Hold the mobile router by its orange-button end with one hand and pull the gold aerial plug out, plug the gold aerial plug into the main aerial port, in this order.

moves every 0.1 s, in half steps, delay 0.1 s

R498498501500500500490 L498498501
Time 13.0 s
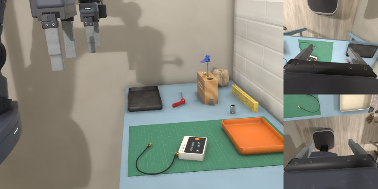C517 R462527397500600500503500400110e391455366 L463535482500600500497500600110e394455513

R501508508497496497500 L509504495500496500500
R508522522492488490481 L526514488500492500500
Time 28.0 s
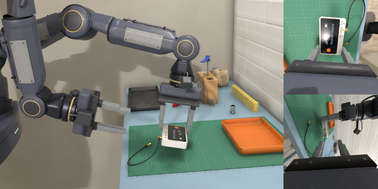C517 R485574436596530500530404500052e430480427 L517592452483598490402484512065e454515478

R482462481500500500540 L532522494496512478500
R488470485500502500537 L522518496497510482500
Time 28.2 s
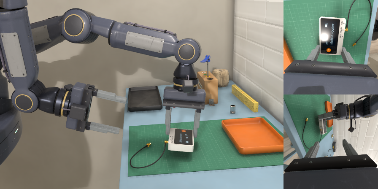C517 R483569434595530500530405500080e427475423 L522595452490599489402492517065e454517478

R493484492 L516516498500506487500
R497492497 L512518498500504494500
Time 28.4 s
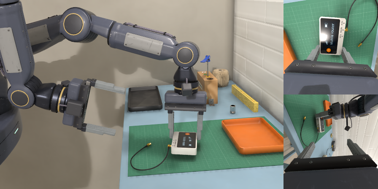C517 R482567432595530500530405500109e425472421 L524597451495599489402498520065e454517478

L506516500
L502512499
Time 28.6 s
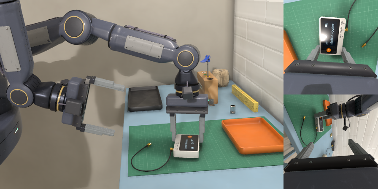C517 R482566432595530500530405500110e424472420 L526599451497599489402499521065e454518477

L499504498499500498500
hold
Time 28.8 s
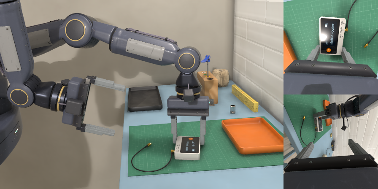C517 R482566432595530499530405500110e424472420 L526601451497599489402500521065e455520477

hold
hold
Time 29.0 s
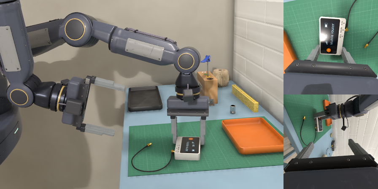C517 R482566432595530499530405500110e425472420 L526601451497599489402500521065e455520477

hold
L496500501500500500515
